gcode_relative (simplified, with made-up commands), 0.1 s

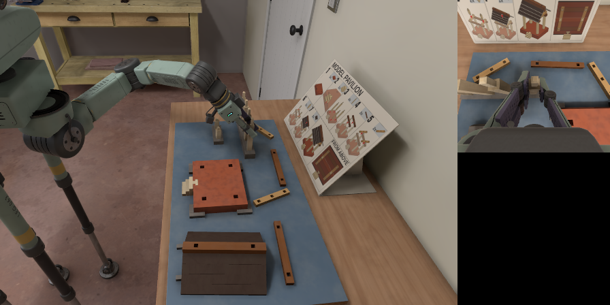R 790 72 119, 64 -1 -77, -2 -100 0, 15. Base. Camera 614 -676 670, 11 76 -65, 99 -11 3

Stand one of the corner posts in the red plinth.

G91 G1 X0.0 Y-0.1 Z5.8 A0.0 B0.0 C0.0 S0.3
